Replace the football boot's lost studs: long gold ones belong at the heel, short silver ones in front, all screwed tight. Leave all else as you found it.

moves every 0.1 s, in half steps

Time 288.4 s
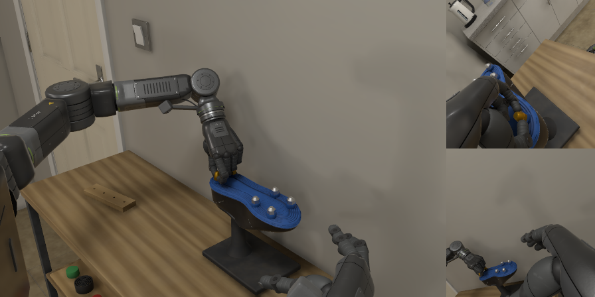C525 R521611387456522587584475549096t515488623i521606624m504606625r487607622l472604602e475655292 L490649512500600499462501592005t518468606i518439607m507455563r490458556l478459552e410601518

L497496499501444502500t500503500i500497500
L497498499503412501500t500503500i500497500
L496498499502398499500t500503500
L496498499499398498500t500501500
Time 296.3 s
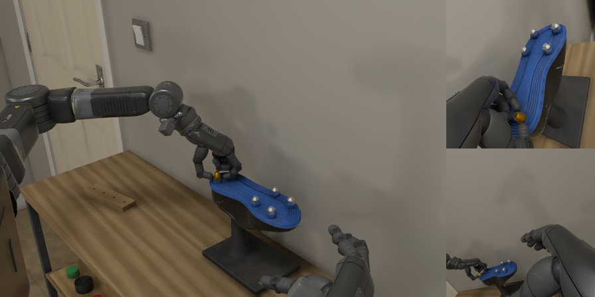C525 R521611387456522587584475549096t515488623i521606624m504606625r487607622l472604602e475655292 L489650513501600499401501510011t517472606i518435608m507457574r490459564l478461558e387603519

Lt500495500i500505500
L499496498501504502500
Lt500499500i500501500
L499496498500506500500t501498499i501502499m500500499r500500499
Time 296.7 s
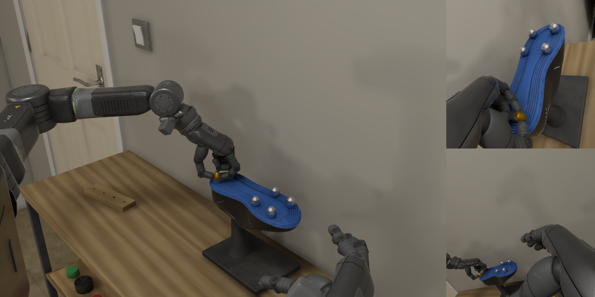C525 R521611387456522587584475549096t515488623i521606624m504606625r487607622l472604602e475655292 L489649513500600500401500512006t517468607i518438608m507457574r490459566l479461559e388603519

L499498498500506500500t501495497i501505497m500500497r500500497l500500497
L499498498500510500500t501491496i501509496
L501498497500532500500i501507496m500500497r500500497
L501498497500564500500t501491497i502508497m500500497r500500497l501500498e531490504
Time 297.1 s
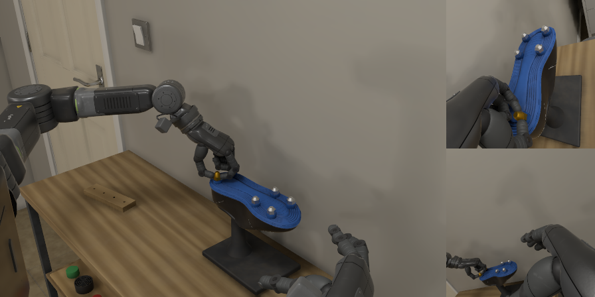C525 R521611387456522587584475549096t515488623i521606624m504606625r487607622l472604602e475655292 L489650513500600500404500528003t518467606i518440607m507457571r490459563l479461557e389603519

L501498497500588500500m500500497l501499498
L502498495502604499500t500493497i501507497m500500497r500500497l501499498
L502498493501606497500t500494497m500500497r500500497l500500498e585492495
L500498494499594498500t500495497i500505497m500500497l500500498
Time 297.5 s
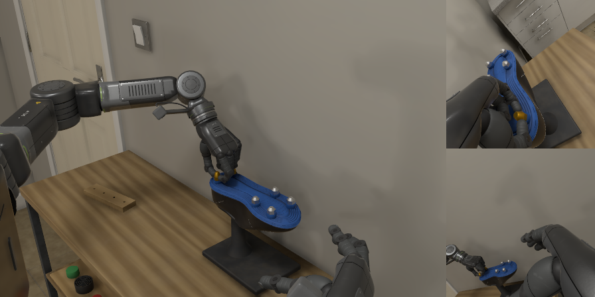C525 R521611387456522587584475549096t515488623i521606624m504606625r487607622l472604602e474655292 L489649513500600500443501582003t518466606i518440608m507457567r490460559l479460554e401601519

L501498496500572500500t501496498i501504498m500500497r500499497l500500498
L501498496500540500500t500497498m500500497l500499498
L499498496502516499500t500497499i501503499m500499498
Li500502499r499498499
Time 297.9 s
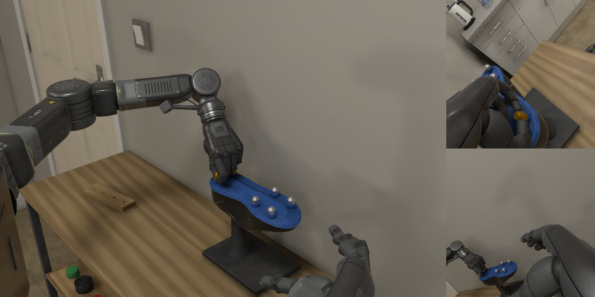C525 R521611387456522587584475549096t515488623i521606624m504606625r487607622l472604602e474655292 L490649512501600499466501594004t518467606i519440607m507456564r491459557l479459552e411601518

Lt500497499m500499501r499499500
Lt500498499l500500501
L499498498500498500500t500499500i500501500m500500501
L499498498500496500500t500501500i501500500m500500499r501501500l501500500
L499496498500488500500i500499500l500500499
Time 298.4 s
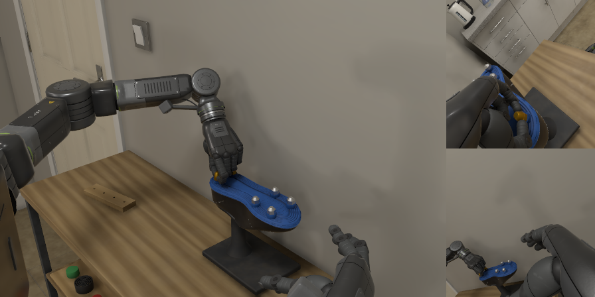C525 R521611387456522587584475549096t515488623i521606624m504606625r487607622l472604602e474655292 L490649512501600499464501593005t518468606i519440608m507456564r490458557l479459552e410601518

L499494498501478502500t500502500i500498500
L497494499501450502500t500503501i500497500
L498498501500418500500t500504501i500497500
L496498499502398499500t500503500
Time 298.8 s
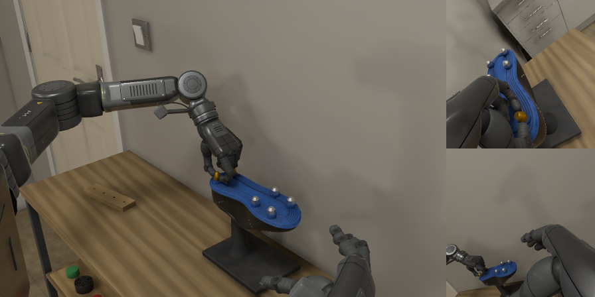C525 R521611387456522587584475549096t515488623i521606624m504606625r487607622l472604602e474655292 L490650513499600500430500571010t518471607i518436608m507456563r491459557l478459551e402601519

L496498499501396497500t500501499i499498500m500501505r499501504l501501504
L497498499499406498500m500500506l500501503
L497498499499420498500m500500506r499499505l501501506
L499496498499444498500m500500506r500500505l500501504
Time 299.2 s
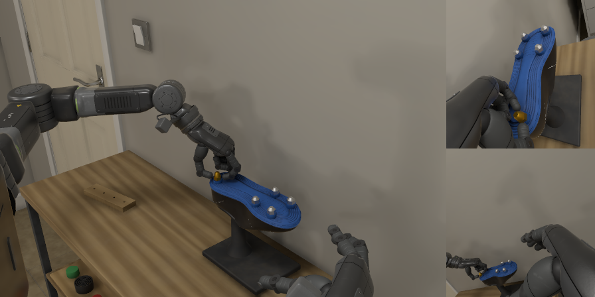C525 R521611387456522587584475549096t515488623i521606624m504606625r487607622l472604602e474655292 L489650513500600500402500518011t518472606i518435608m507456570r490459562l479460556e389602519

L499496498499470498500l501501504
Lm500500504r500501503l500500502
hold
Lr500500501l500500501
Lt500497500i500503500r500500501
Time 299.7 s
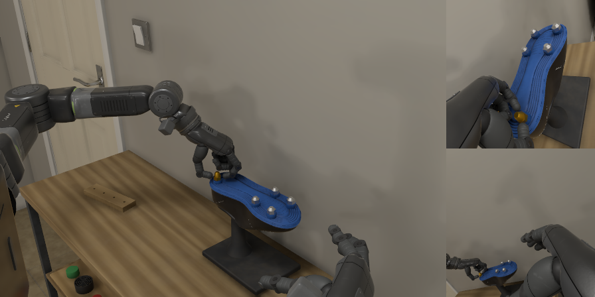C525 R521611387456522587584475549096t515488623i521606624m504606625r487607622l472604602e474655292 L489649513501600499401501510011t518472606i518435608m507456574r490460565l479461559e387602519

L499500498500502500500t500495500i501505500
L501500496501504502500
L501500496501506502500t500498500i500501500
L501498496500506500500t500500499i500502499m500500499r500500499
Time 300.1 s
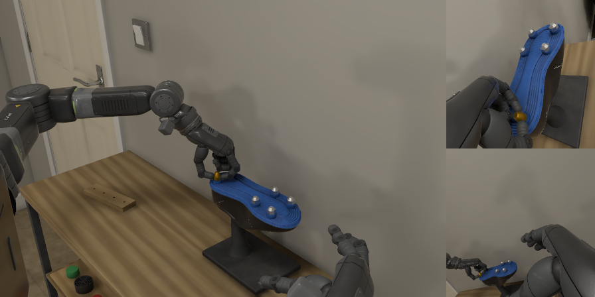C525 R521611387456522587584475549096t515488623i521606624m504606625r487607622l472604602e474655292 L489650513500600500401500513006t517468606i518439608m507456574r490460566l479461560e388602519

L501498497500508500500t501496497i501505497m500500497r500500497l501500498
L501498497500514500500t501493496i501508496
L501498497500542500500m500500497r500500497l501500497
L501498496500572500500t500491497i501508497m500500497r500500497l501500497
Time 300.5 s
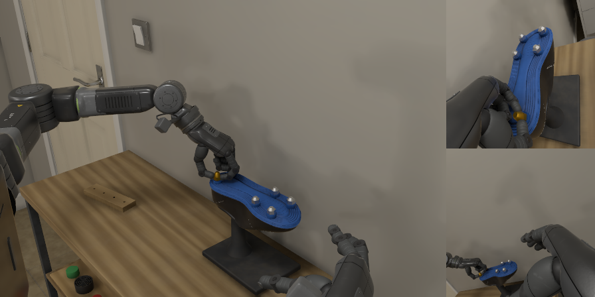C525 R521611387456522587584475549096t515488623i521606624m504606625r487607622l472604602e474655292 L489650513500600500405500532004t518467605i518440607m507456571r490460563l479461557e389602519

L501498496500592500500t500492497m500500497
L502498495502606499500t500493498i501507497m500500497r500500497l500500498
L502498495501604497500t500494498i501506497m500500497r500500497l500500498
L501498496499590498500t500496498i501505498m500500497l500500498e586494491
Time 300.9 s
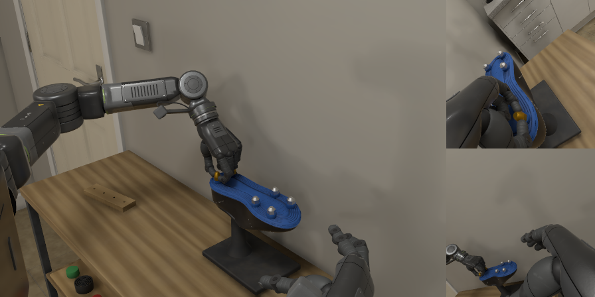C525 R521611387456522587584475549096t515488623i521606624m504606625r487607622l472604602e474655292 L489650512500600500447501585004t518467606i518440608m507456567r490460559l479461554e403603519

L501498496500564500500t500497498i501504498m500500497r500499497l500499498
Lt500498499i501503499m500500497r500499498
Lm500499499r500498499l500499499
Lt499499499i500502499m500500501r499498501l500499500
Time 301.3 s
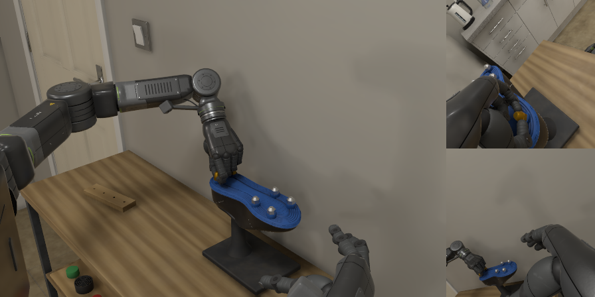C525 R521611387456522587584475549096t515488623i521606624m504606625r487607622l472604602e474655292 L490650512500600499466501594004t518467606i519440608m507456564r490459557l479460552e411602518

L499498496500500500500m500500503r499499502l500500501
Li500501499m500501503r500500503l500500502
Lm500500503l501500502
Ll500500501
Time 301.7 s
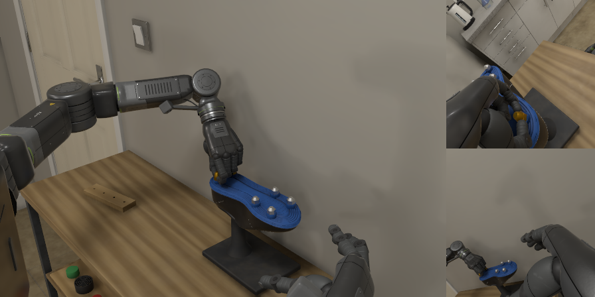C525 R521611387456522587584475549096t515488623i521606624m504606625r487607622l472604602e474655292 L489650512500600499466501594004t518467606i518440608m507456568r490458560l479460554e411602518

L499498496502498499500t500499500i500501500m500500499r500500499l500500499
L499498496502494499500t500501500i499500500m500500498
L499496498503486501500t500502500i500499500
L499494498501472502500t500503500i500498500
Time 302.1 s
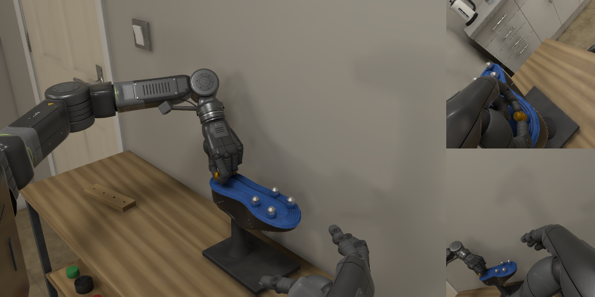C525 R521611387456522587584475549096t515488623i521606624m504606625r487607622l472604602e474655292 L490650512500600500460500592006t518469606i518439608m507456566r490458559l478460553e410602518

L497494499500440500500t500503501i500497500
L498496501502410499500t500503500i500497500
L496498501502398499500
L496498499499398498500t500500499i499498500m500500503r500500502l500500502
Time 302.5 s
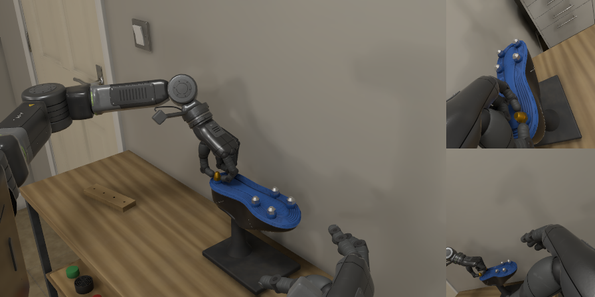C525 R521611387456522587584475549096t515488623i521606624m504606625r487607622l472604602e474655292 L489650513499600500415499553011t518472606i518436608m507456566r490458559l478460553e396602519

L497498499499408498500m500500505
L499496498499424498500t500499500m499500506
L499496498499452498500m499500505r500500502l500500502
L499498498499478498500
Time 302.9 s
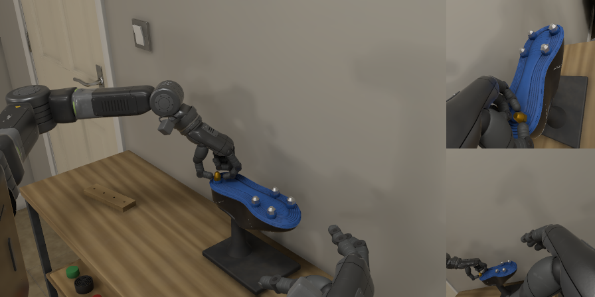C525 R521611387456522587584475549096t515488623i521606624m504606625r487607622l472604602e474655292 L489649513501600500401501511011t518471606i517435608m506456573r490459562l478460556e388603519

Lm500500502r500500502
L499498498r500500502l500500502
hold
Lt500496500i501505500r500501503l501501503
L499498498501502502500t500498499i500502499r500501502
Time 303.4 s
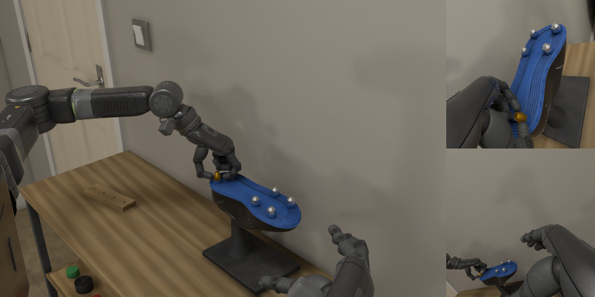C525 R521611387456522587584475549096t515488623i521606624m504606625r487607622l472604602e474655292 L489650513501600499401501511008t518470606i518437608m506456574r490459565l478461559e387603519

L499498498501504502500t500499500i500501500
L499496498500506500500t500499500i500501500
L499496498500506500500t500498499i501505499m500500499r500500499l500500499
L499498498500508500500t500494498i501508497m500500497r500500497l500500497
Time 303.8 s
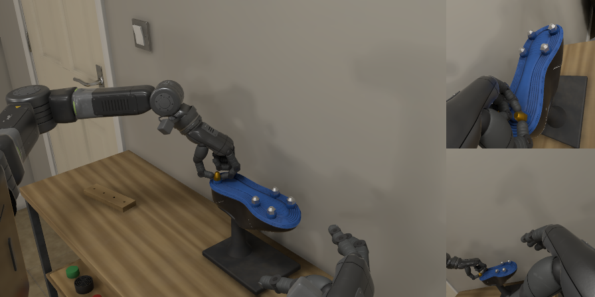C525 R521611387456522587584475549096t515488623i521606624m504606625r487607622l472604602e474655292 L489649513500600500401500514005t518468606i518439607m506456574r490460565l479461559e388603519

L501498497500522500500t501492497i502509496l501500497
L501498497500552500500t501493497m500500497r500500497e522494503
L501498496500578500500t501492496i502508496m500500497r500500497l501499497
L501498496500596500500t501492497m500500497
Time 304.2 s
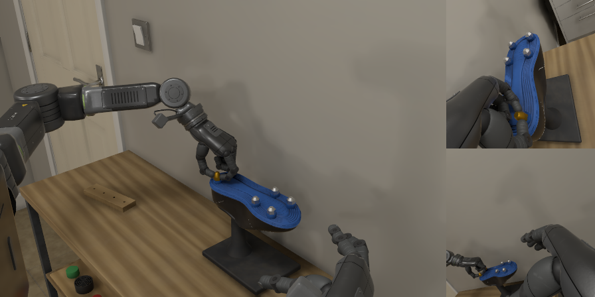C525 R521611387456522587584475549096t515488623i521606624m504606625r487607622l472604602e474654292 L489649513500600500414500551003t518467605i519440607m506456569r490460561l479460556e392602519

L500498494500608500500t500493497i500508497m500500497r500500497
L500498494499602498500t500495498i500507497m500500497r500500497l500500498e584494491
L500498494499584498500t500496498i500506498m500500497l500500498
L501498496502552499500t500497499i501504498m500500497r500499497l500500498
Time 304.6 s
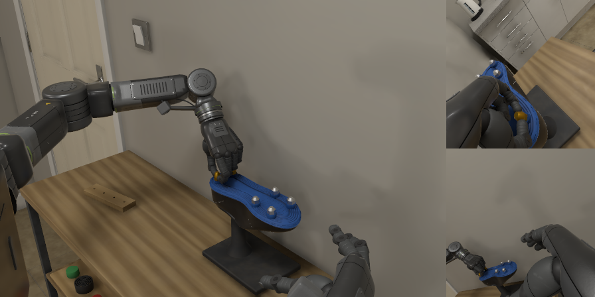C525 R521611387456522587584475549096t515488623i521606624m504606625r487607622l472604602e474654292 L490649512500600499461501592004t518467606i518440608m506456566r491460558l479460553e408602518

L499500496502522499500t500498499i501503498l500499498
Lt500499499m500499499r499498500l500499499
Li500502499m500499501l500500501
Lm500500503r500500503l500500503
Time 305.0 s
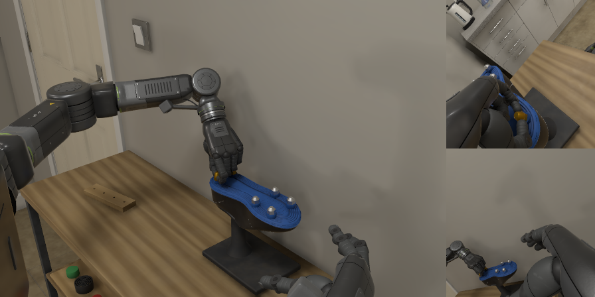C525 R521611387456522587584475549096t515488623i521606624m504606625r487607622l472604602e474654292 L490649512500600499466501594004t518467606i518440608m506455565r490458558l478459552e411602518

Li500501500m500500502r500501501l500500501
L499498496500498500500t500500501m500500499r500500499l500500499
L499498496500492500500t500501500i500499500
L499496498500482500500t500502500i500498500
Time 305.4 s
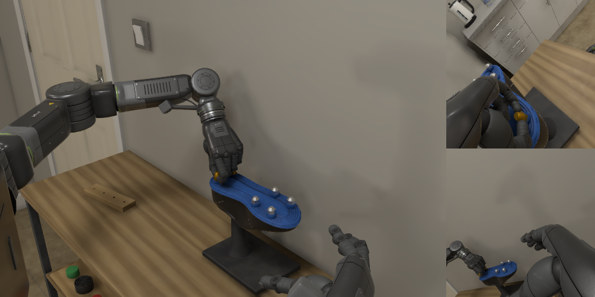C525 R521611387456522587584475549096t515488623i521606624m504606625r487607622l472604602e474654292 L490649512500600499462501593005t518468606i518440608m506456565r490458558l478459552e410602518

L497496499502462499500t500502500i500497500
L498496501502430499500t500503500i500497500
L496498501500406500500t500504500i500497500
L496498499500398500500t500503500
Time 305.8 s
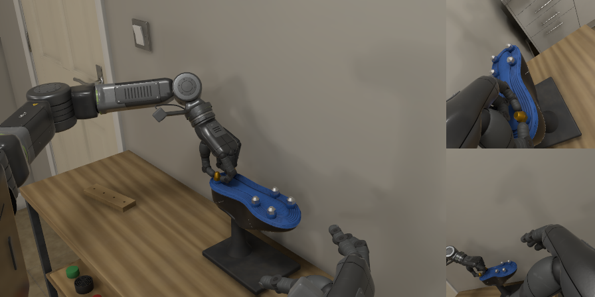C525 R521611387456522587584475549096t515488623i521606624m504606625r487607622l472604602e474654292 L489650513499600500423500563011t518472606i518436608m506456565r490458557l478459552e399602519

L497498499499400498500t500501500m500501504r500502503l500500502
L499496498499412498500t500499500m500500506r500501504l501502503
L499496498499432498500m500500506l501501505
L499498498499460498500m500500505r500500502
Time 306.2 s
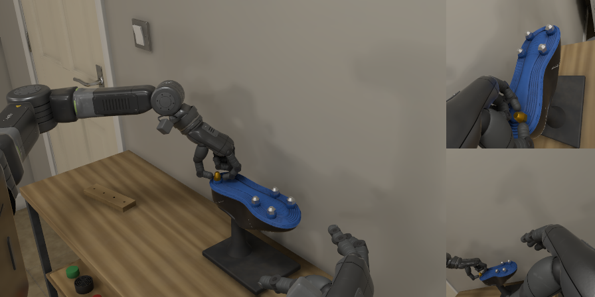C525 R521611387456522587584475549096t515488623i521606624m504606625r487607622l472604602e474654292 L489650513500600500401500514011t518471606i518435608m506456571r490459561l479461556e388603519

L499498498i499499500m500500504r500500502l500500503
Lr500500502
Lr500500502l500500502
Li500501500m500500501r500500503
L499498498501502502500t500495500i501505500
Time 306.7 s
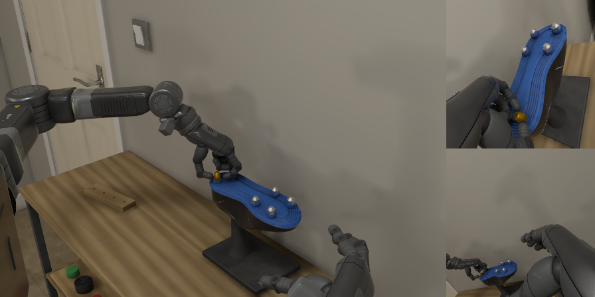C525 R521611387456522587584475549096t515488623i521606624m504606625r487607622l472604602e474654292 L489650513501600499401501510011t518471606i517434608m506456574r490459564l478461559e387603519

L499498498501504502500
L501498497500504500500t500499500i500501499
L501498496500504500500t500499499i500502498m500500499
L501498496500506500500t500495497i500505497m500500497r500500497l501500497
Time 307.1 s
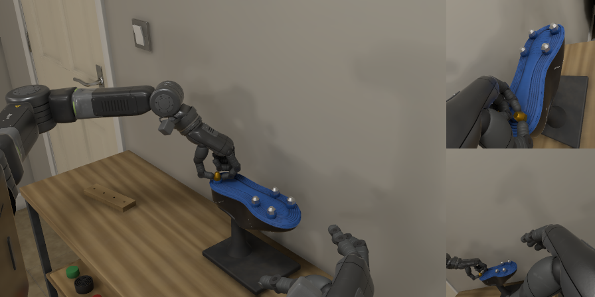C525 R521611387456522587584475549096t515488623i521606624m504606625r487607622l472604602e474654292 L489650513500600499401500513007t518469606i518438607m506456574r490459566l478461559e388603519

L499496498500510500500t501492496i502508496
L501496497500530500500i501506498m500500497r500500497
L501496497500560500500t501491497i501507497m500500497r500500497l501500498e527494503
L501498496502586499500m500500497l501500498
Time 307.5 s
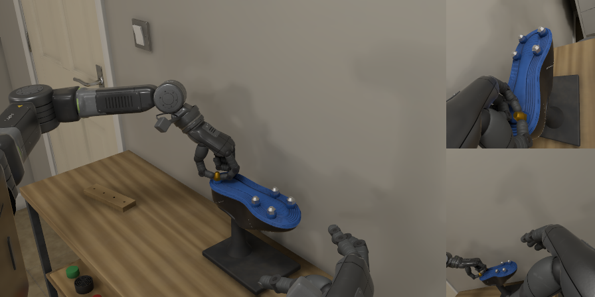C525 R521611387456522587584475549096t515488623i521606624m504606625r487607622l472604602e474654292 L489650513500600499406500533004t518467606i518440607m506456570r490460562l479461556e390603519

L502498495502602499500i501508497m500500497r500500497l500500498
L502498495500608500500m500500497r500500497l500500498e587496494
L502498495500596500500t500493497i501507497m500500497l500500498
L501498496500574500500i501506497m500500497r500499497l500499498
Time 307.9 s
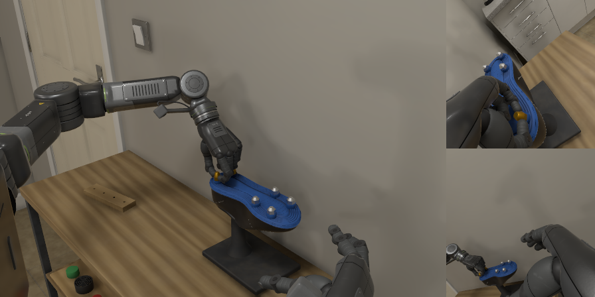C525 R521611387456522587584475549096t515488623i521606624m504606625r487607622l472604602e474654292 L489649513500600500449500586003t518467606i518440607m506456566r490460559l479461553e406602518

L501498496500544500500t499495497i501505497m500500497
Lt499495498i501504498m500499498l500499499
Lt499496498m500499498r499499499l500499499
Li500503499m500499499
